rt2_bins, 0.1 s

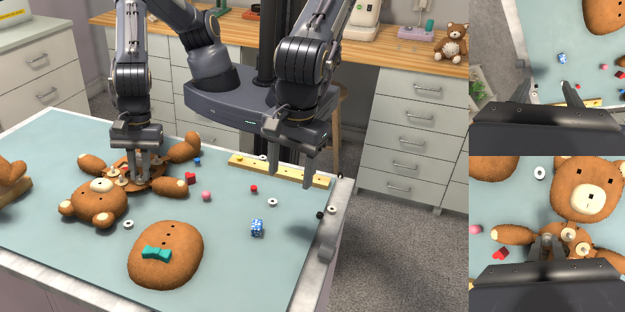R 585 -7 52, 19 10 -98, 47 -88 0, 18. L 547 351 167, 0 0 -100, -10 -99 0, 63. Base. Camera 1127 583 625, -71 -43 -56, -52 85 0

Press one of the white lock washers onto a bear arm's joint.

0 128 128 128 128 128 128 178 117 118 112 128 128 128 173 128 128 128
